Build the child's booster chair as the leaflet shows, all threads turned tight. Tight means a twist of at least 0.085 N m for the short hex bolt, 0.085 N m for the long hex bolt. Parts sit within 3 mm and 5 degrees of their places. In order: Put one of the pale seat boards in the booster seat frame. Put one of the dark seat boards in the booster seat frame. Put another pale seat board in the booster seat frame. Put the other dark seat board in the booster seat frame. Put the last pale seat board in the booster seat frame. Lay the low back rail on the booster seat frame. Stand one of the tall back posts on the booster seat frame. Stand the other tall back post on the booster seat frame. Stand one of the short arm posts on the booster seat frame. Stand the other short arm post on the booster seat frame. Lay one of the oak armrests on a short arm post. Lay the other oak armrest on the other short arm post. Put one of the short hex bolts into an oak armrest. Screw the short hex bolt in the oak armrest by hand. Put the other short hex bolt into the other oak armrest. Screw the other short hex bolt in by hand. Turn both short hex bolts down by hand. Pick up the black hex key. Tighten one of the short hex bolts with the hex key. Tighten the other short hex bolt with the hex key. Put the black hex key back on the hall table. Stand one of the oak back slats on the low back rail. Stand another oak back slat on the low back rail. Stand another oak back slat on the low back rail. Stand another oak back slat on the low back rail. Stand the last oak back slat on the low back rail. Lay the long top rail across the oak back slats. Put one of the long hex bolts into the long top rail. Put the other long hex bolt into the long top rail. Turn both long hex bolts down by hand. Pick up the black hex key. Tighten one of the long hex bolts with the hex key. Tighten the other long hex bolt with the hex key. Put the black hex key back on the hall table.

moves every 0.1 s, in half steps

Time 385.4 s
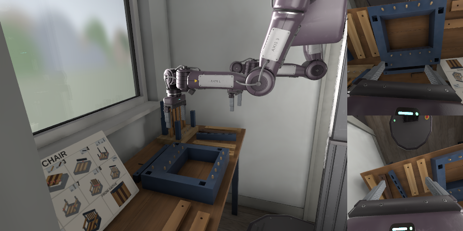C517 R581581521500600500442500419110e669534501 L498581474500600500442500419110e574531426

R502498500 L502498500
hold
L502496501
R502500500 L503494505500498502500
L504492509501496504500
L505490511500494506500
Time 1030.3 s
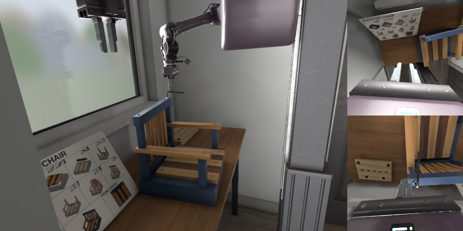C517 R495551509495600502470500405000e562459537 L456500392500600500562500578020e480424322

R504492499501510504500
R501492498500504502500
R500490498500496500500
R500488500
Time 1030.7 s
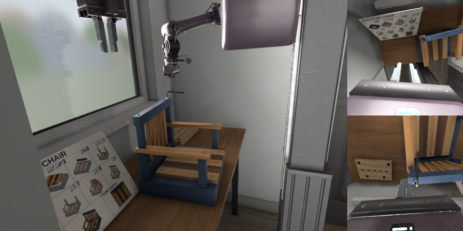C517 R495549509493600503467500406000e563458537 L457500392500600500562500578020e480424322

R502488500
R504492499
R504496499
hold
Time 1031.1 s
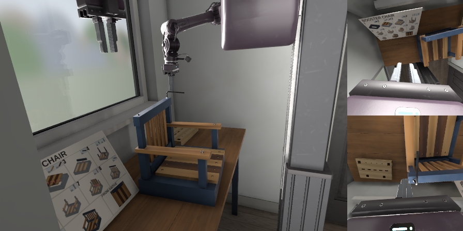C517 R495548509494600502468500405000e563458537 L457500392500600500562500578020e480424322

hold
R501484498500502500522e493488498
R499470494500500498500e489476497
R491474480499500494500e466472490
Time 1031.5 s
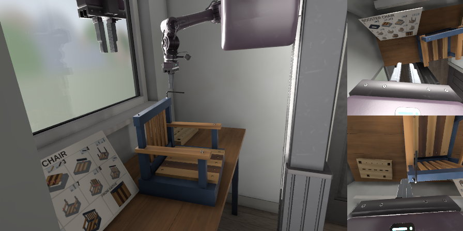C517 R494545508494600502468500405000e563455537 L457500392500600500562500578020e480424322

R483484467498500492500e448472482
R481492468498500492500e450476482
R485496473496496493500e459482484
R494498485499478496500e472476487
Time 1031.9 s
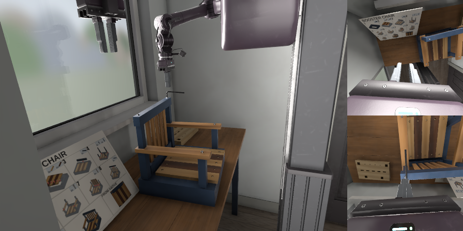C517 R490542502500600500469500405000e553450533 L456500392500600500562500578020e480424322

R501500496500456500500e485474489
R504498499500430500500
R504498501500410500500
R502498501500402500500e493486496
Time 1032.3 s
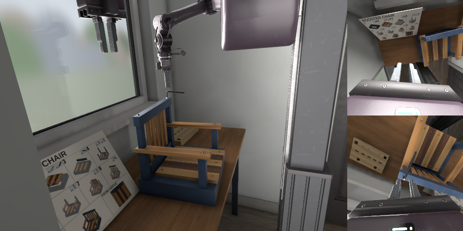C517 R490542501500600500509500400022e552446532 L457500392500600500562500578020e480424322

R502500500500400500500
R501500498500400500500
R504498499500398500500
R504498499500398500500
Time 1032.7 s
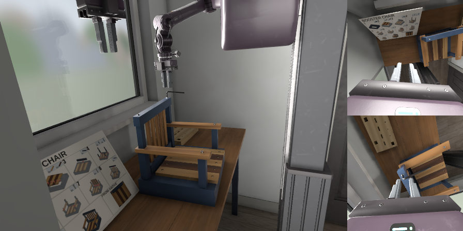C517 R490543502500600500582500442022e551443531 L456500392500600500562500578020e480424322

R502498500500400500500
R502498500500400500500e492484492
R502498500500400500500
R502498500500400500500e496498499
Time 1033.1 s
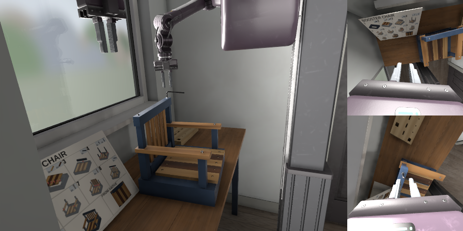C517 R490542502500600500600500506022e550440530 L457500392500600500562500578020e480424322

R504500499500400500500
R504500501500398500500
R502498500500402500500e498504500
R501498498498422500500
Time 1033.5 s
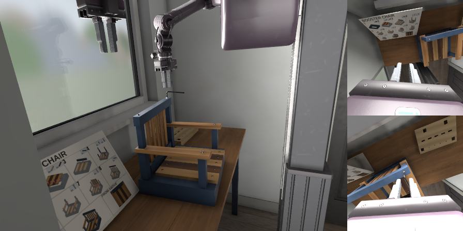C517 R490543502500600500567499574022e551440530 L456500392500600500562500578020e480424322

R504500499500444500500
R502498501500470500500
R502498500500490500500
hold
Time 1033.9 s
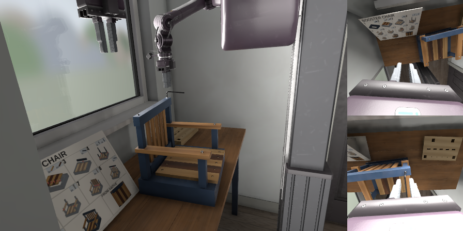C517 R490542502500600500537500593022e551440530 L457500392500600500562500578020e480424322

hold
hold
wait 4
R504512499
R504524499
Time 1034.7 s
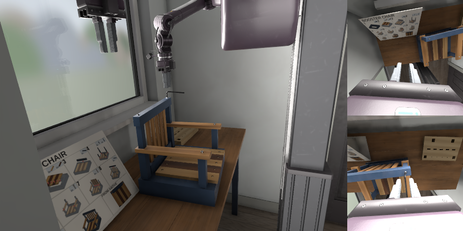C517 R490544502500600500537500593022e550440530 L457500392500600500562500578020e480424322

R504528499
R502526500
R502524500
R504522499e492520502
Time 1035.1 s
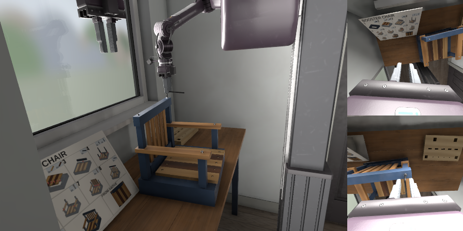C517 R490549502500600500537500593022e548443530 L456500392500600500562500578020e480424322

R504512499
hold
hold
R502498500500500500478
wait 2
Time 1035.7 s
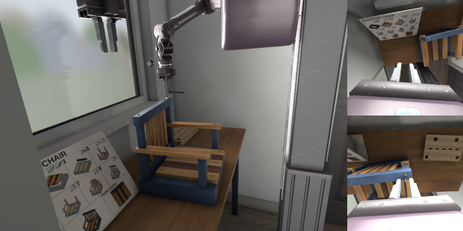C517 R490551502500600500537500593022e548445530 L457500392500600500562500578020e480424322

hold
hold
hold
hold
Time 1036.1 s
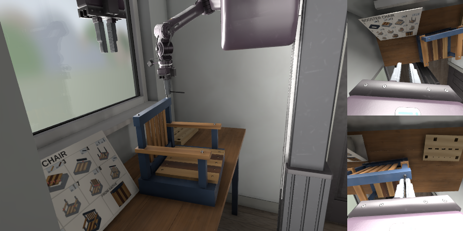C517 R490551502500600500537500593004e548445530 L457500392500600500562500578020e480424322

R500500498497504495500
R498500500493512489500
R500500500496518491500
R500500500500524498500
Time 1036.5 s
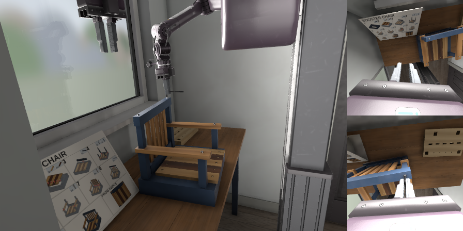C517 R490551502506600497544500590004e546446529 L457500392500600500562500578020e480424322

R501500498500526500500
R502500500500528502500
R500500500500526502500
R500500498500524500500
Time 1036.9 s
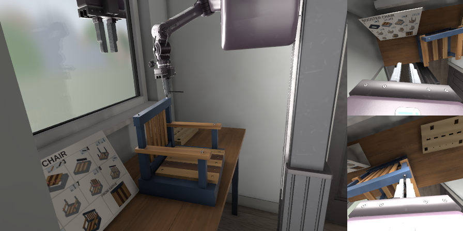C517 R490551502505600495559501581006e547447530 L457500392500600500562500578020e480424322

R500500498502516500500
hold
hold
hold
R502500500502502500500
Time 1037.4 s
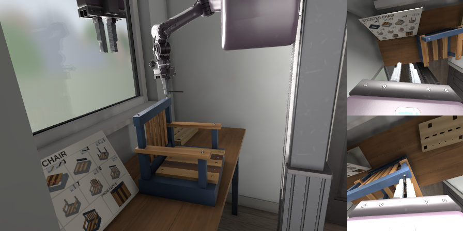C517 R490551502505600495563500578007e547447530 L457500392500600500562500578020e480424322

R502500500502490500500
R502500500500476502500
R502500501500470500500
R504500501502472500500
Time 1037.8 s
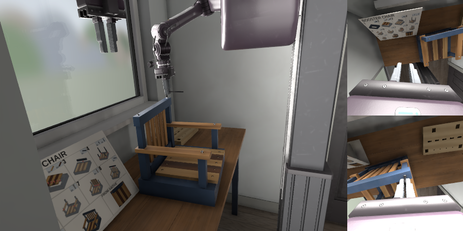C517 R490551502506600496548501587005e547447530 L457500392500600500562500578020e480424322

R504500499502484500500
hold
R502500500
hold
hold
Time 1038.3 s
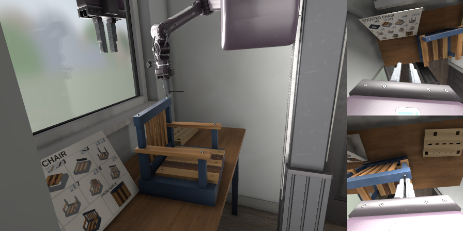C517 R490551502506600497542500591004e546446529 L457500392500600500562500578020e480424322

hold
hold
R502498500500496500500
hold
R502494500500502500500
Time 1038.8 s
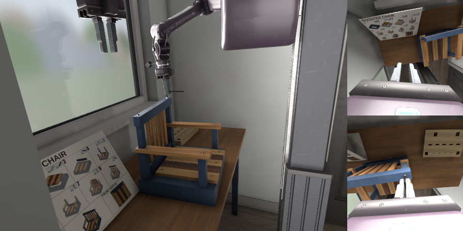C517 R490551502506600497541500591004e546446529 L456500392500600500562500578020e480424322

R501490498500508502500
R503490497500504502500
R504490499498496500500
R502488501
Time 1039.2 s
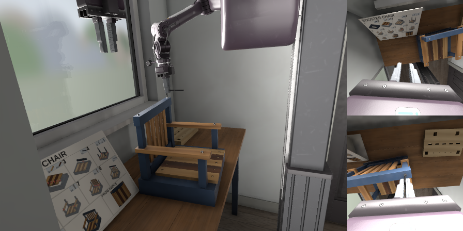C517 R490549502506600497542501591004e547446530 L457500392500600500562500578020e480424322

R502488501500500500500
R502492500
hold
hold
hold
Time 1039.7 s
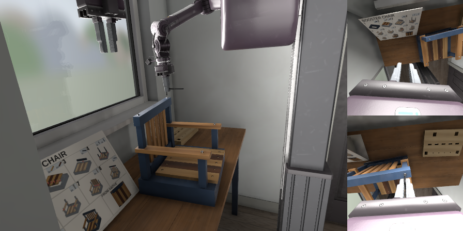C517 R490548502506600497542500591004e547445530 L456500392500600500562500578020e480424322

R503478495 L511506512505502497500e500496506
R501460487497502503500e508480498 L521516528512502491500e500496506
R497468464488508509500 L529530540517502485500e491510504
R493486440481510513500 L536542551522504480500
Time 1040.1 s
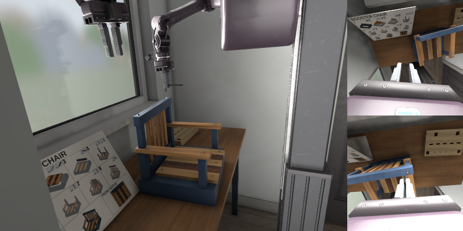C517 R489542498502600493544505589004e550443531 L460504398507599508563490577020e479424322

R488500427475512517500 L540548558526504479500
R484506421471512518500 L538548559526504479500
R486508419471512518500 L538548559526504479500
R486506421474514519500 L540548560528504479500
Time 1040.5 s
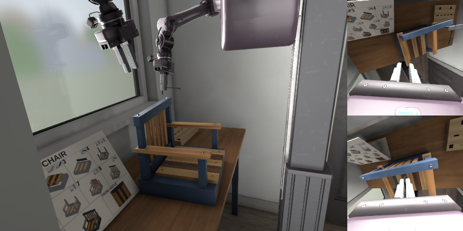C517 R486543481488596474550528582004e555449534 L468515411524594525561466571020e475433322

R488506421474514519500e513530509 L542546559528504479500
R488506421472514520500e510530508 L540544558526504479500
R486504421472514520500 L540546558526504479500
R487504423472514520500 L540546558526504479500
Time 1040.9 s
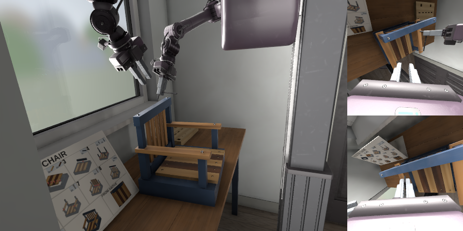C517 R482545464471586458553551568004e558456535 L477525424540582541556443560020e470442325

R488504427473512517500 L537548557522504482500
R489504431475512517500 L538548550517502485500
R492502444481510513500 L532538537510500491500
R495502464488506509500 L523528525506500499500
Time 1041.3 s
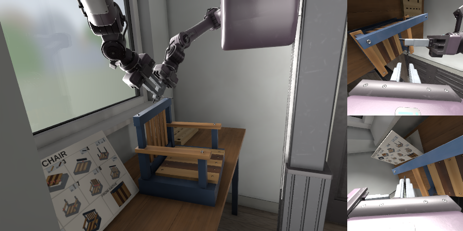C517 R479546449457573447551568553004e558464535 L484535435550571549549430551020e465451332

R499500482493502506500 L513514511
L507504502
hold
hold
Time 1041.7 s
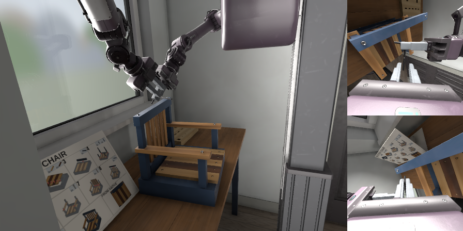C517 R478546447455570445550571550004e558466535 L486537436549571550550430550020e464453333

R502500500
hold
L501500498
R502500500 L499504496
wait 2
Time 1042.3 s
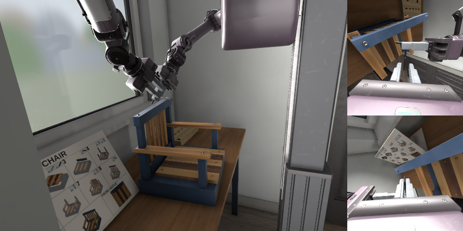C517 R478546447455570445550571550004e558466535 L485538436549571550550430551020e464453333

hold
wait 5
L511508501
L518518506502498500500
L519520510
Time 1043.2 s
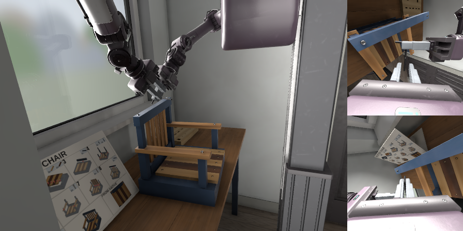C517 R478546447455570445550571550004e558466535 L487540437549571551549429550020e464454334

L516518513
L516516513
L513514511
L508508506
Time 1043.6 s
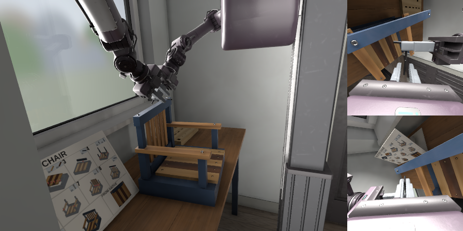C517 R478546447455570445550571550004e558466535 L490544439549570551549429550020e463457337

hold
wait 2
L501500498500500500480
hold
hold
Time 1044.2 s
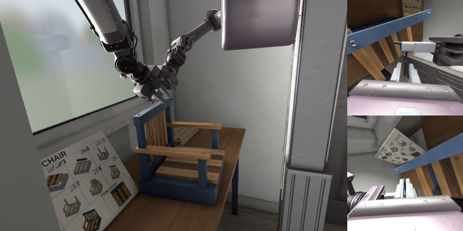C517 R478546447455570445550571550004e558466535 L490544440549570551549429550020e462457337

hold
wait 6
R502498500500500500516
hold
hold
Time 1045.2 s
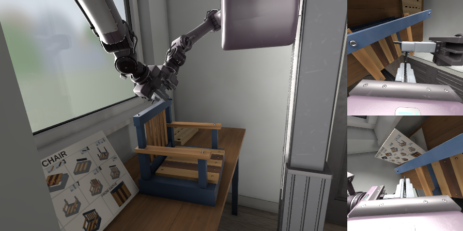C517 R478546447455570445550571550004e558466535 L490544440549570551549429550004e462457337

hold
hold
hold
R507492504
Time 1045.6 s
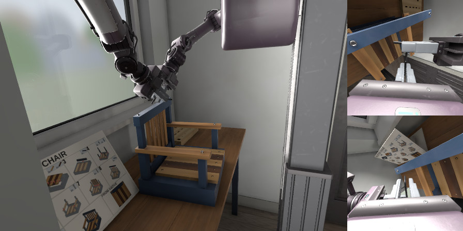C517 R478546447455570445550571550020e558466535 L490544440549570551549429550004e462457337

R517476516
R523462533503500497500e536470511
R521452550509502494500e538460511
R515446566514502488500e531454507 L504490499
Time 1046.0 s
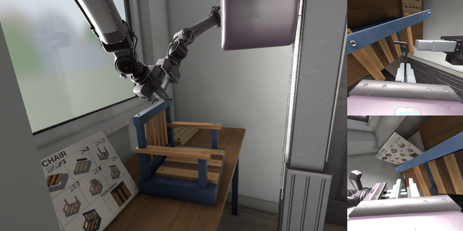C517 R482539455456573447552568552020e565460537 L490544440549570551549429550004e462457337

R506442579522502482500 L501474498
R499440587527504477500 L500466498e503482497
R498438589527506475500 L501466498e501480498
R498438591527504475500 L501474498
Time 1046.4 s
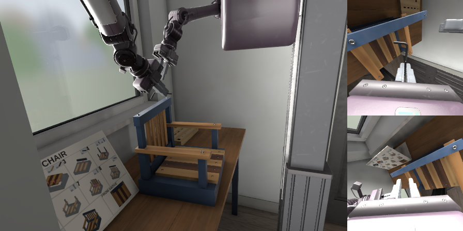C517 R483526473468587462563549560020e568449537 L490538440549570551549429551004e463454335

R498438591527504477500
R500438591527504477500
R500436591528504474500e460430471
R499436587528504474500e457412459
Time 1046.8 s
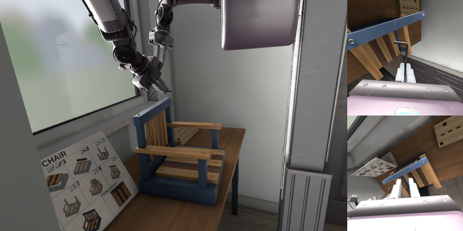C517 R483512494484597481571524566020e563437533 L490537440549570551549429550004e463453335

R499436585527504477500e460404448
R502444574524504481500e465414445
R502458555519502485500e471436452
R502474532510502491500e477462465 L504498499
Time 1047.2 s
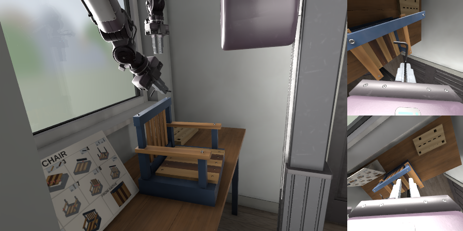C517 R482502509497600497575504566020e557419523 L490537440549570551549429550004e463453335

R502488514505502497500
hold
hold
R504500499
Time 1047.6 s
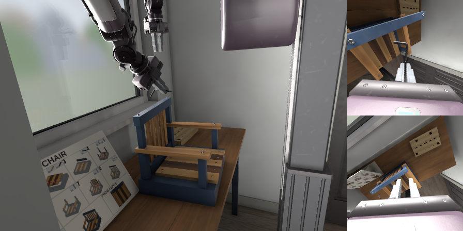C517 R482499512500600500576500565020e556417521 L490537440549570551549429550004e463453335

hold
hold
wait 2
R504500499 B502498496
B510493484
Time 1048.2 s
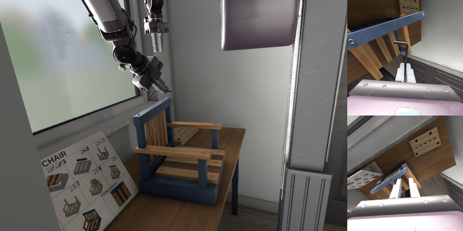C517 R483499512500600500576500565020e557417522 L490537440549570551549429550004e463453336

B520486468
B528478454
B534473445
R502504514 B537471440
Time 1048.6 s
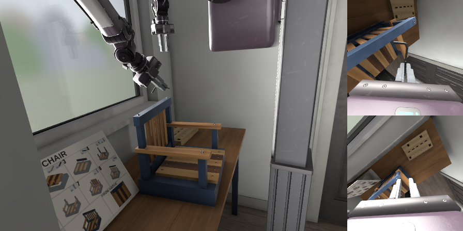C517 R490500535500600501584499555020e565418536 L489537463556570544555429543004e448453364

B536471441
B532474447
B525480458
B516488471
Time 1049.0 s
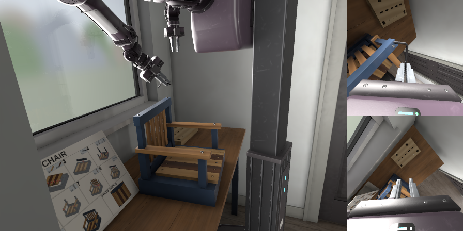C517 R506500566500600500591500540020e580417552 L492537495562571534562429534004e435453401

B506495488
hold
hold
hold
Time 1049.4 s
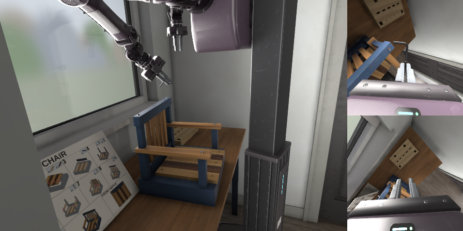C517 R508499566500600501592500539020e581417553 L493537495563570533562429532004e435453404

hold
hold
hold
hold
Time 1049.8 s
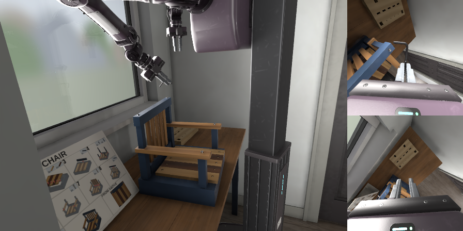C517 R508500568500600500592500538020e581417553 L492537497563570533562429533004e434453406

hold
hold
hold
hold
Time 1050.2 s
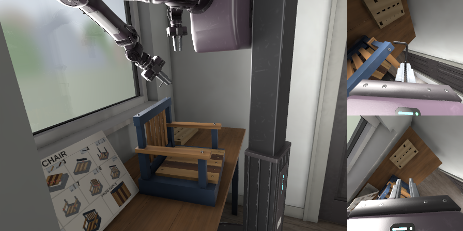C517 R508499567500600500592500538020e581417553 L493537496563570533562429532004e434453405

hold
hold
hold
L492502492500506506500
